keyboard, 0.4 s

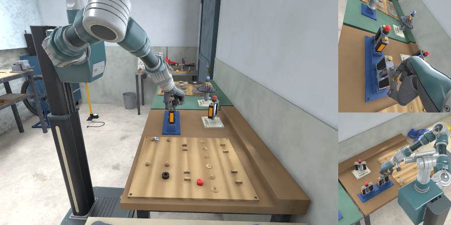R 16 335 845, 0 100 0, 60 0 80, 3, tips 18 34 106, 18 60 108, 6 43 74, -10 41 66, -21 39 60. Base. Camera 440, 0 38 92, 100 -1 0

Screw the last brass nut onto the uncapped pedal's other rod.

> a1 f1 s2 e33 x3 thumb 1 4 -4 index 1 -6 -3 middle 0 0 -2 ring 0 -1 -2 little 0 -1 -2
